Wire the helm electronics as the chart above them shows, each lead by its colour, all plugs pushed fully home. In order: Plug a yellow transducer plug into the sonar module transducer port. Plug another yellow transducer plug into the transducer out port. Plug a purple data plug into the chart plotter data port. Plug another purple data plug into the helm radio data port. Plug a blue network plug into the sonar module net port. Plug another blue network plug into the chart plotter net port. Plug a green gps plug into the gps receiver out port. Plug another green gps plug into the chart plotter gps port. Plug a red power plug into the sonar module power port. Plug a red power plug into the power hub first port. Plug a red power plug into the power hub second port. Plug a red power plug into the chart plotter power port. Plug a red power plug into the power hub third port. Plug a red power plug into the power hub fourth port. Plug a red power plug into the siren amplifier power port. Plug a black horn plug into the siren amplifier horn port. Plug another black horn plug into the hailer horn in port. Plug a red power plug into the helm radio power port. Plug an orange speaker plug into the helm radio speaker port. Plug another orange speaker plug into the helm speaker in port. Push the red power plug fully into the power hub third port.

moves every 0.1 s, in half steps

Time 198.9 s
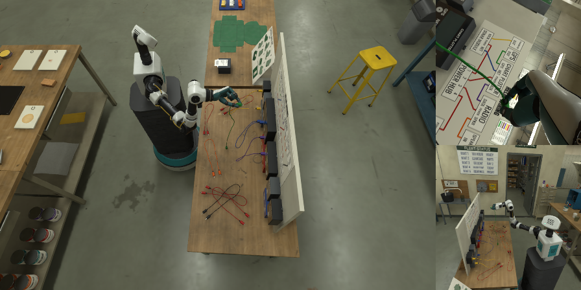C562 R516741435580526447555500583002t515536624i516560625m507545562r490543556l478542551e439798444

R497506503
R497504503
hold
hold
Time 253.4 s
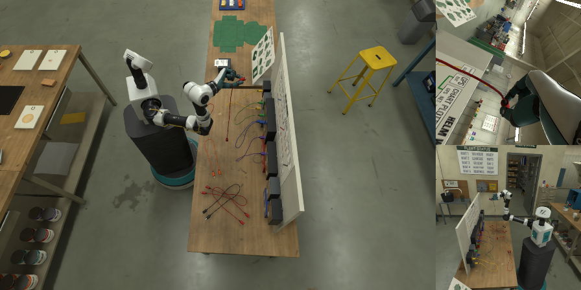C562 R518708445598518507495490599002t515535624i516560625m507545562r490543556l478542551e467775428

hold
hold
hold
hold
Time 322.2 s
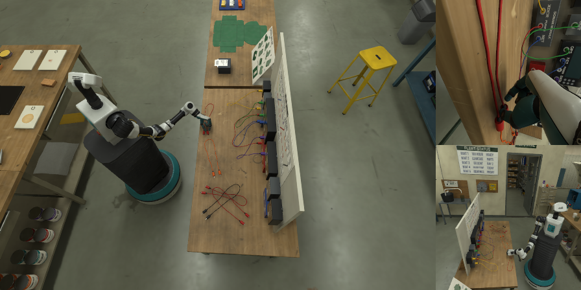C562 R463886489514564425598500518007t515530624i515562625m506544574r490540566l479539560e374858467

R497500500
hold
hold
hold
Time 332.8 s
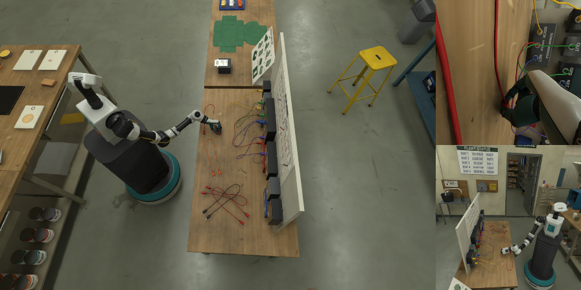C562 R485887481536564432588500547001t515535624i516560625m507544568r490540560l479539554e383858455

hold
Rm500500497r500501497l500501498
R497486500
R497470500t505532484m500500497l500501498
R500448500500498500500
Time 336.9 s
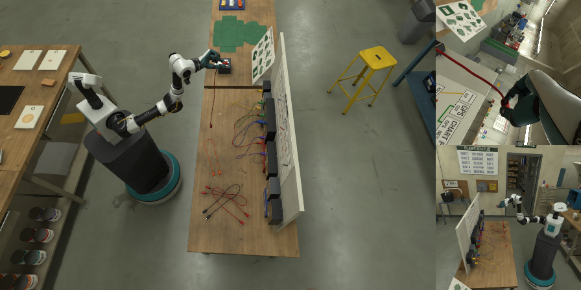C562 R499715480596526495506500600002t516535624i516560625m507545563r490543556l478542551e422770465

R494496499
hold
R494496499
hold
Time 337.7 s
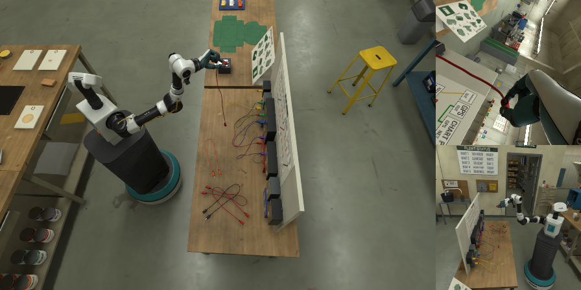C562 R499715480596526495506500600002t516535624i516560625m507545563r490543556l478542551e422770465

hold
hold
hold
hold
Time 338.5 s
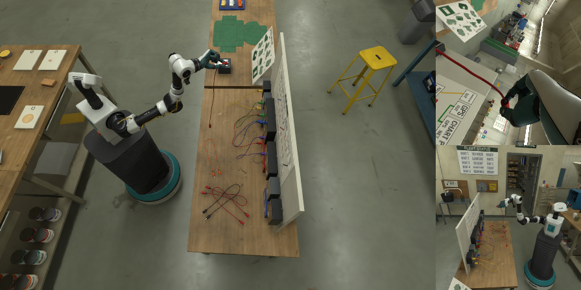C562 R499715480596526495506500600002t516535624i516560625m507545563r490543556l478542551e422770465

hold
hold
hold
hold
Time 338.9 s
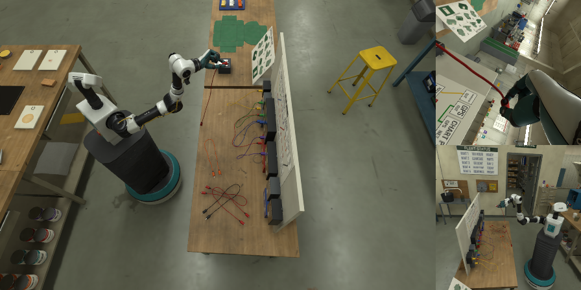C562 R499715480596526495506500600002t516535624i516560625m507545563r490543556l478542551e422770465

hold
hold
hold
hold
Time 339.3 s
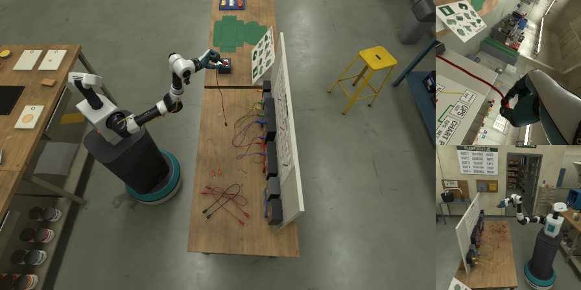C562 R499715480596526495506500600002t516535624i516560625m507545563r490543556l478542551e422770465

hold
hold
hold
hold
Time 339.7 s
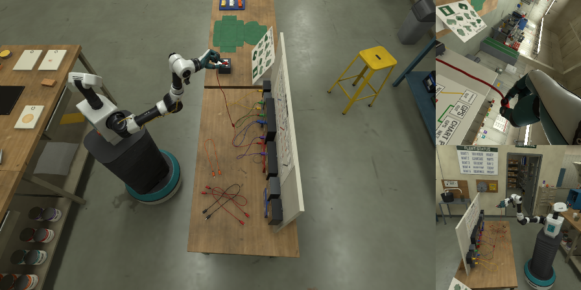C562 R499715480596526495506500600002t516535624i516560625m507545563r490543556l478542551e422770465

hold
hold
hold
hold
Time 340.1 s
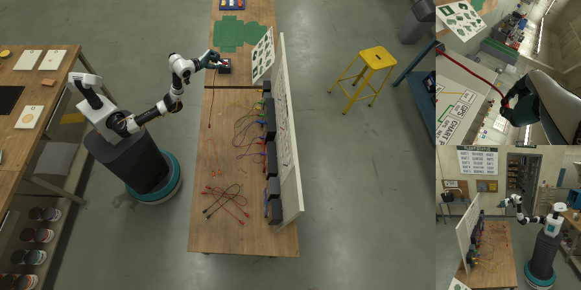C562 R499715480596526495506500600002t516535624i516560625m507545563r490543556l478542551e422770465

hold
hold
hold
hold
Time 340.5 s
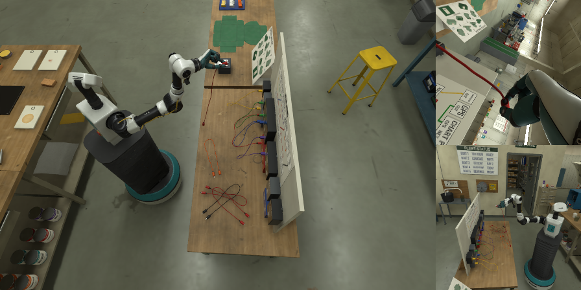C562 R499715480596526495506500600002t516535624i516560625m507545563r490543556l478542551e422770465

hold
hold
hold
hold
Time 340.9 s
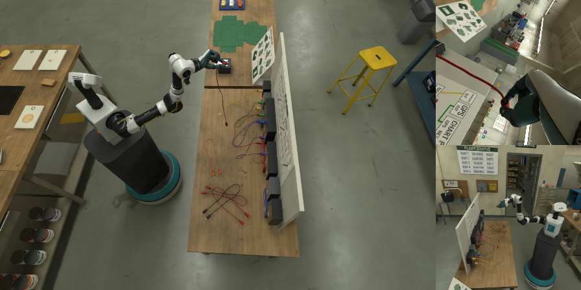C562 R499715480596526495506500600002t516535624i516560625m507545563r490543556l478542551e422770465

hold
hold
hold
hold
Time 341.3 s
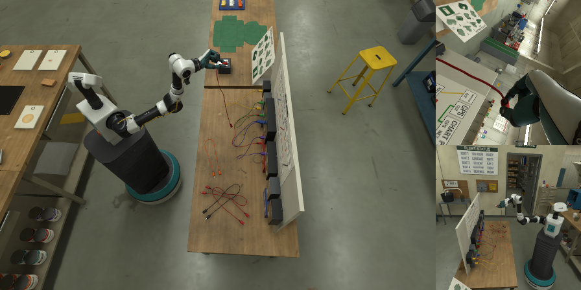C562 R499715480596526495506500600002t516535624i516560625m507545563r490543556l478542551e422770465

hold
Rt505531485i507466482
hold
hold
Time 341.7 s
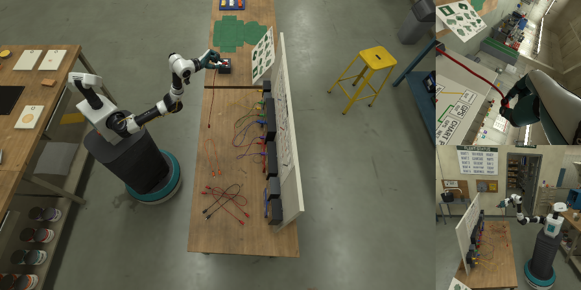C562 R499715480596526495506500600002t517535624i516560625m507545563r490543556l478542551e422770465

hold
hold
hold
hold
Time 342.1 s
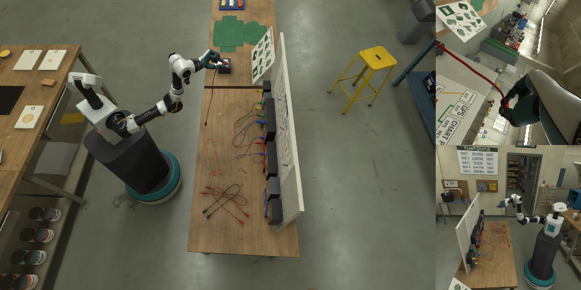C562 R499715480596526495506500600002t518535624i516560625m507545563r490543556l478542551e422770465

hold
hold
hold
Rt502532485i507467482
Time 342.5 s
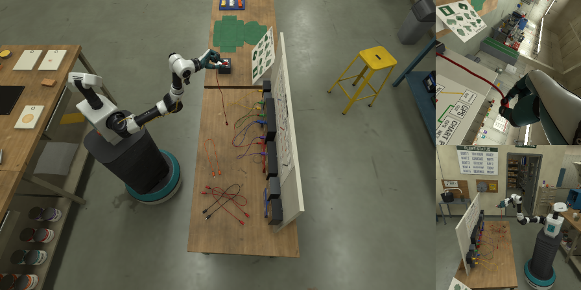C562 R499715480596526495506500600002t518535624i516560625m507545563r490543556l478542551e422770465

hold
hold
hold
hold
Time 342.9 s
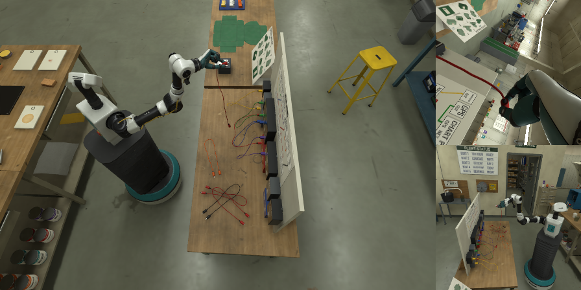C562 R499715480596526495506500600002t517535624i516560625m507545563r490543556l478542551e422770465

hold
hold
hold
hold
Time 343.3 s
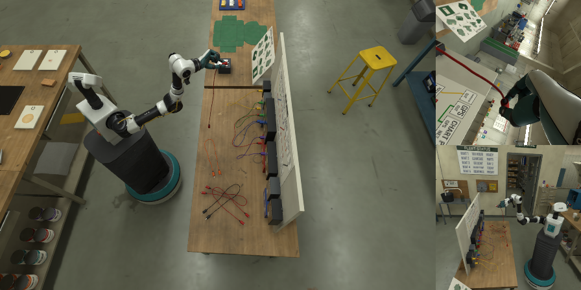C562 R499715480596526495506500600002t517535624i516560625m507545563r490543556l478542551e422770465

hold
hold
hold
R493496503
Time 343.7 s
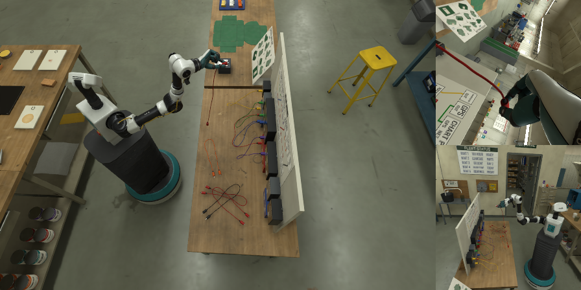C562 R499715480596526495506500600002t517535624i516560625m507545563r490543556l478542551e422770465

R482496525497492497500
R467496552496484495500t501532485
R455498575495478494500
R446498587497476493500
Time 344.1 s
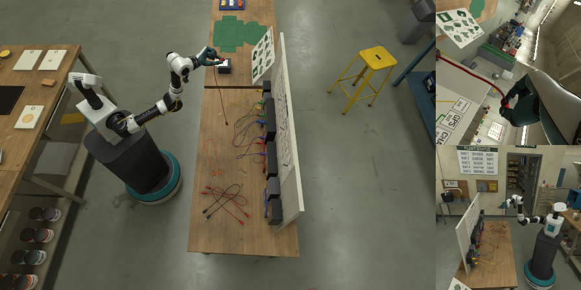C562 R494715489597523503497502600002t516535624i516560625m507545563r490543556l478542551e421772469

R443500589495474491500
R445500588495474491500
R445500588495474491500
R444500586498472491500
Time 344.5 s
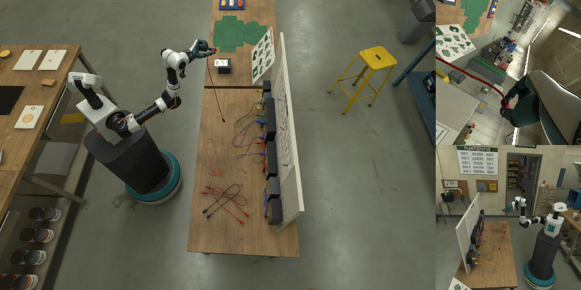C562 R484715508597518519480506598002t515535624i516560625m507545563r490543556l478542551e417775477

R442502588498472491500
R444502586497472490500
R443500589497472490500
R442502588497472490500
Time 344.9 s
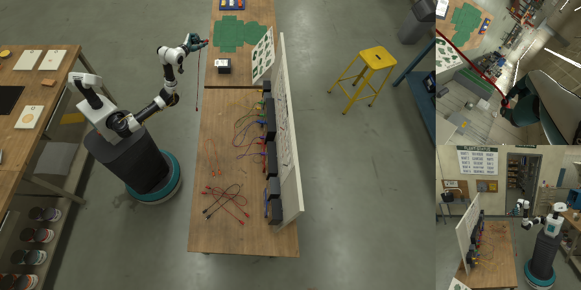C562 R473716526592512537462510592002t515535624i516560625m507545563r490543556l478542551e412778484

R442502588498472491500
R444502586498474491500
R444502583498474491500
R446504579500474490500
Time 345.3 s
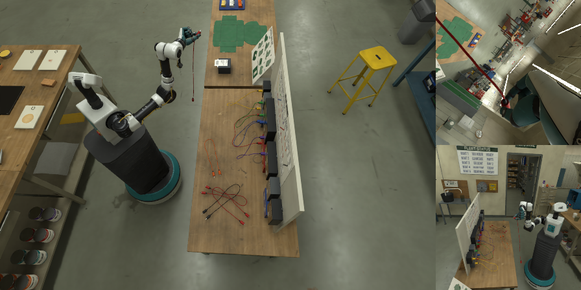C562 R462717544585507553447514583002t515535624i516560625m507545563r490543556l478542551e407779491

R456502563501480492500
R470500542501486494500
R483498521
hold
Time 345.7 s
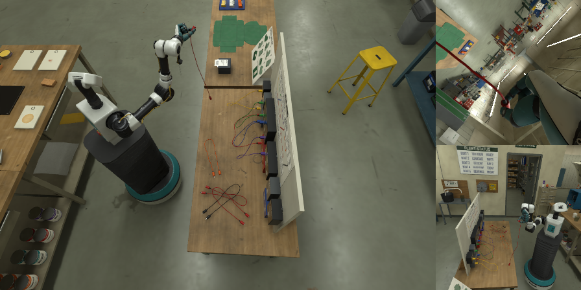C562 R455718554579504562439516577002t514535624i516560625m507545563r490543556l478542551e404780494

hold
Rt505532485
R494496499
B500499499
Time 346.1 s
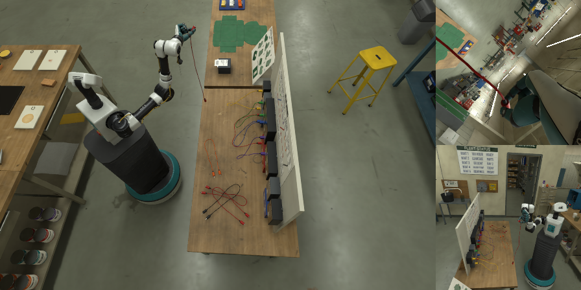C562 R456718554579504562439516577002t514535624i516560625m507545563r490543556l478542551e404780494

B503492495
B509479488
B515465480
B519453473
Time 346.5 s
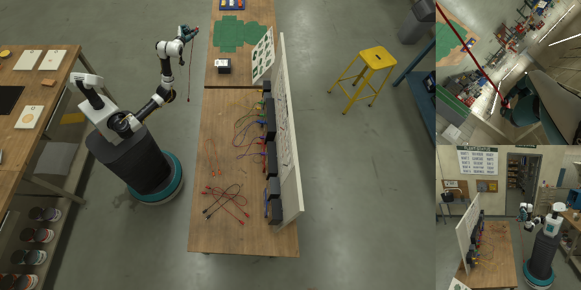C562 R463717548581503559441517579002t515535624i516560625m507545563r490543556l478542551e412780489

B521445469
R503496495500498500500 B523441466
B522442466
B520447469
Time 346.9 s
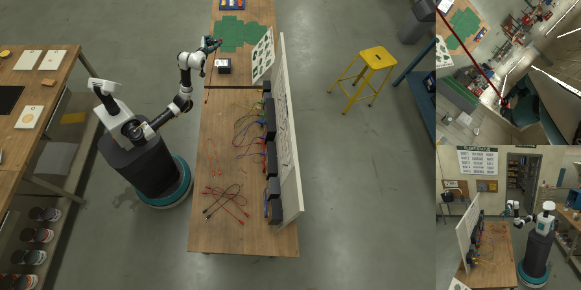C562 R497718522585504552448516584002t515535624i516560625m507545563r490543556l478542551e437780469

B517455474
R487494506 B513467481
B508481489
hold
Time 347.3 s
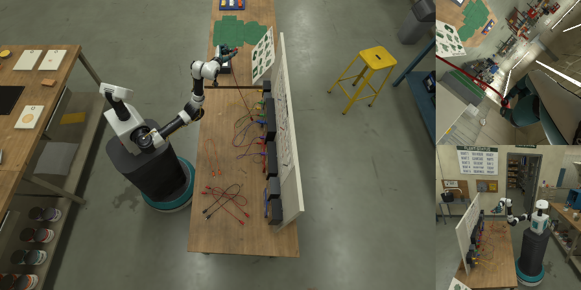C562 R514718505588504547453516587002t515535624i516560625m507545563r490543556l478542551e451780457

hold
hold
hold
hold
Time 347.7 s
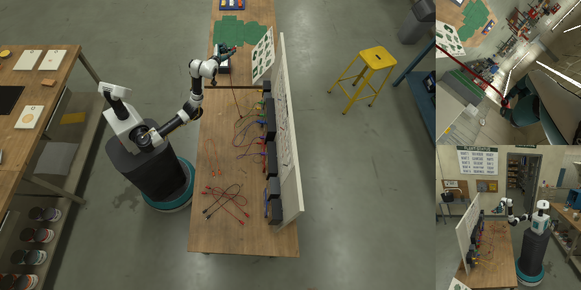C562 R512717507588504547453517587002t515535624i516560625m507545563r490543556l478542551e451780456

hold
hold
hold
hold
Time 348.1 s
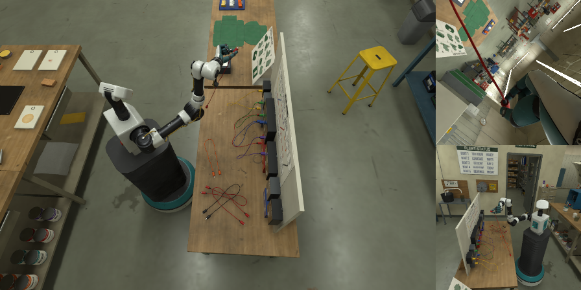C562 R514718505588504547453516587002t515535624i516560625m507545563r490543556l478542551e452780456

hold
hold
hold
hold
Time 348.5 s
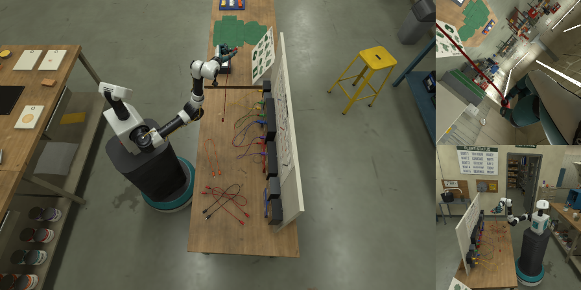C562 R513718506588504547453516587002t515535624i516560625m507545563r490543556l478542551e452780456

hold
hold
hold
hold
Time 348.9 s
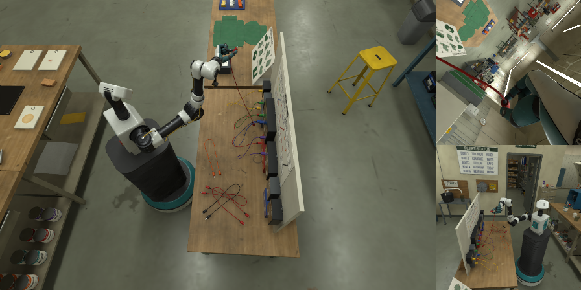C562 R513718506588504547453516587002t515535624i516560625m507545563r490543556l478542551e452780456

hold
hold
hold
Rt506532485
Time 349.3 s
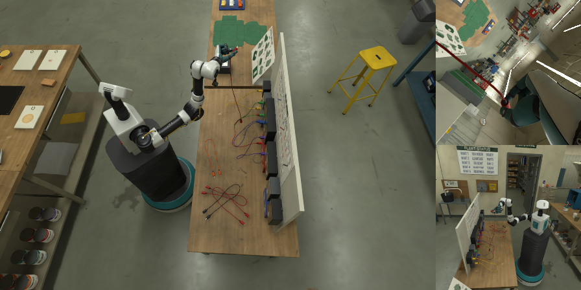C562 R513718506588504547453516587002t515535624i516560625m507545563r490543556l478542551e452780456

hold
hold
hold
hold
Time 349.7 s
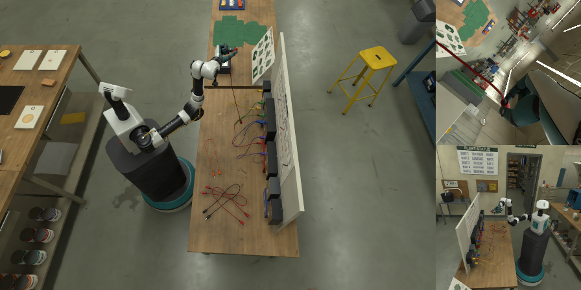C562 R513718506588504547453516587002t516535624i516560625m507545563r490543556l478542551e452780456

hold
hold
hold
R495496509500500503500
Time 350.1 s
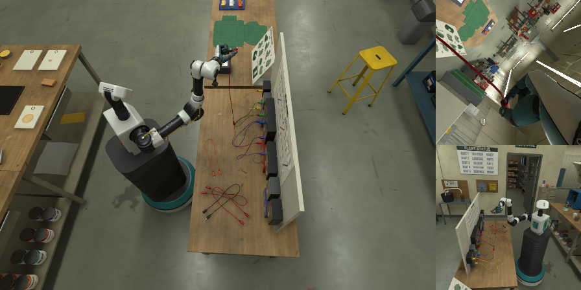C562 R513718506588504547453516587002t516535624i516560625m507545563r490543556l478542551e452780456

R493496521501500507500
R493496529502502509500
R492496532502502509500
R492496532500502510500
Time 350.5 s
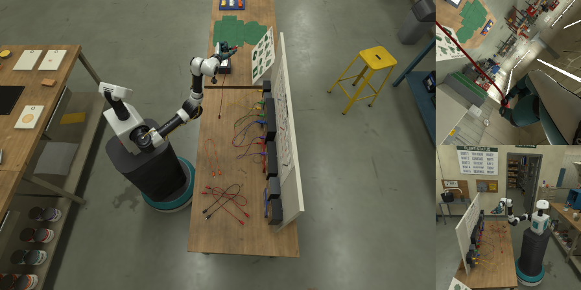C562 R513718511588508546453513587002t516535624i516560625m507545563r490543556l478542551e450778459

R491496530502502512500
R491496530502502512500
R492496532503502510500
R492496532502502509500
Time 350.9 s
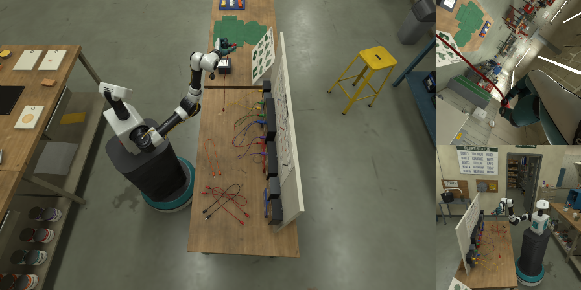C562 R512718517588515545453508588002t516535624i516560625m507545563r490543556l478542551e447774461

R492496532502502509500
R491496530502502509500
R491498530502502512500
R489498532502502512500
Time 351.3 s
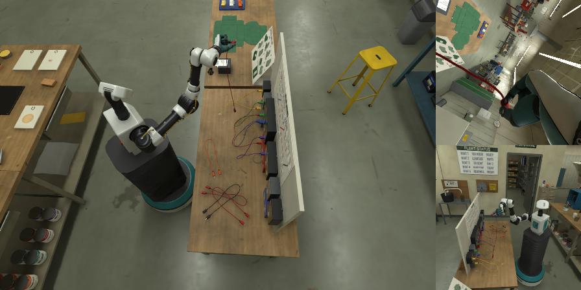C562 R512719523587521544454504589002t516535624i516560625m507545563r490543556l478542551e444771463

R492498532502502509500
R491516527501502507500
R493538521502502506500t503532485
R494566512
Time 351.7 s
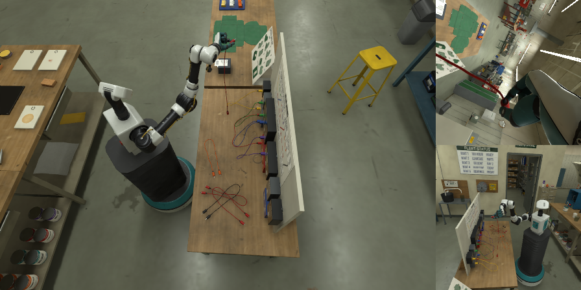C562 R510722528587525543455500589002t516535624i516560625m507545563r490543556l478542551e442772466

R497580505
R497566503
R496540501
R494520499
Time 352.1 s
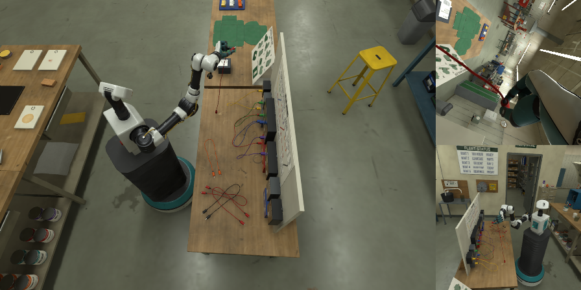C562 R511736529587525543455500589002t516535624i516560625m507545563r490543556l478542551e442785468

R494514499498500501500
R496512501
R498512501
R498514501
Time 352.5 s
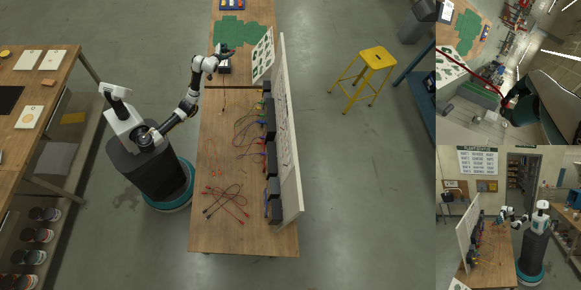C562 R510739529586526543455500589002t516535624i516560625m507545563r490543556l478542551e442788468

R497512500
R494510499
R494510499
R496508501
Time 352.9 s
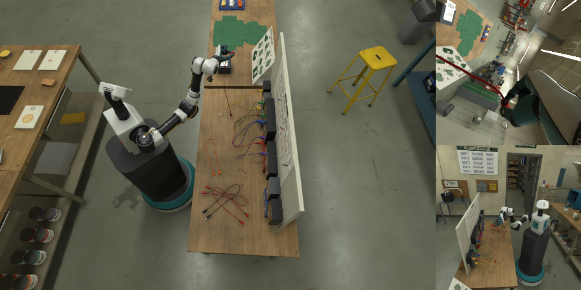C562 R511742529586526543455500589002t516535624i516560625m507545563r490543556l478542551e442791468

R497506503
hold
hold
hold
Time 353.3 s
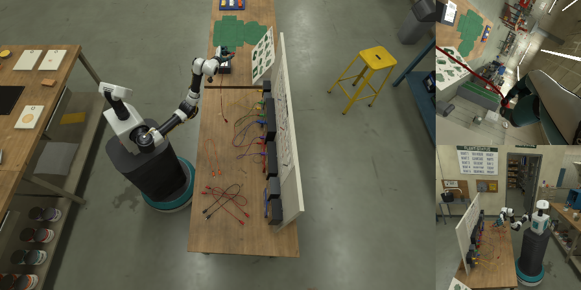C562 R511743529586526543455500589002t516535624i516560625m507545563r490543556l478542551e441792468

hold
hold
hold
hold
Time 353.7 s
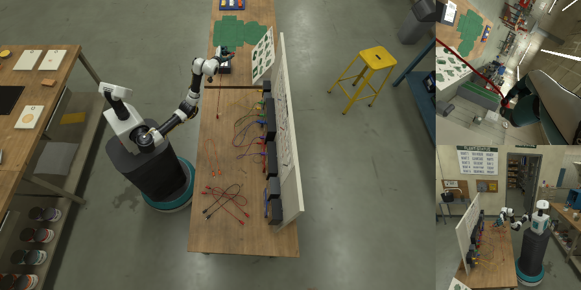C562 R511743529586526543455500589002t516535624i516560625m507545563r490543556l478542551e441792468

R487504464500504500500
R477514426500506503500
R469524394501508504500
R466528384501508507500
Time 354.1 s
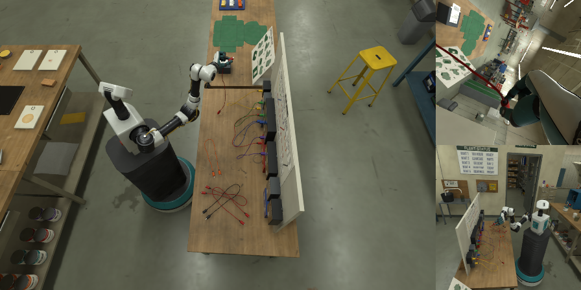C562 R507746517587527540458499591002t516535624i516560625m507545563r490543556l478542551e443799465

R466532381499510506500
R466536381499512506500
R467544385497514505500
R470550389497516505500
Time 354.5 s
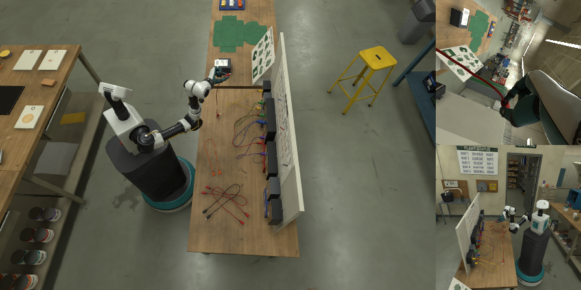C562 R501754493589530534466497594002t516535624i516560625m507545563r490543556l478542551e447811456

R475560392495518507500
R479570397493520508500
R485580404489520509500
R488586412488520510500
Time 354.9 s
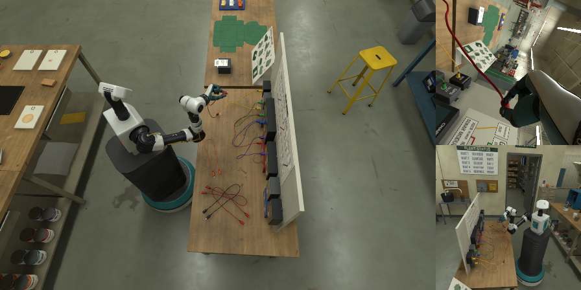C562 R498766474591534522476499597002t516535624i516560625m507545563r490543556l478542551e451825441

R495594417484522513500
R501598422482522512500
R511598430482522512500
R519600434481522515500
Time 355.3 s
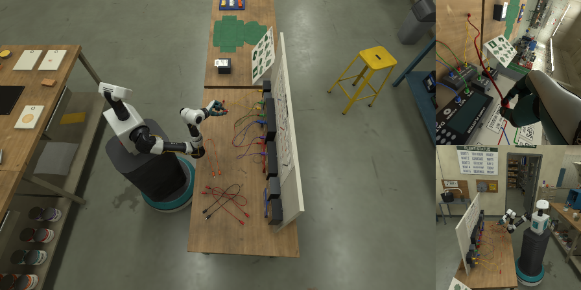C562 R498788455590543503492510599002t516535624i516560625m507545563r490543556l478542551e449838418

R528602442483520517500
R536604446484518515500
R545602454486514514500
R552602456490510513500
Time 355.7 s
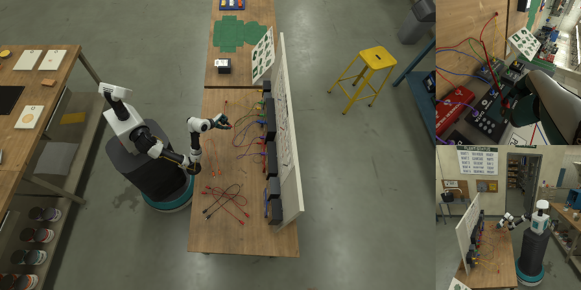C562 R505810443584552486503521598002t516535624i516560625m507545563r490543556l478542551e444843393

R558602464496506514500
R562602468500504513500
R565602479505502509500
R567604485509500508500
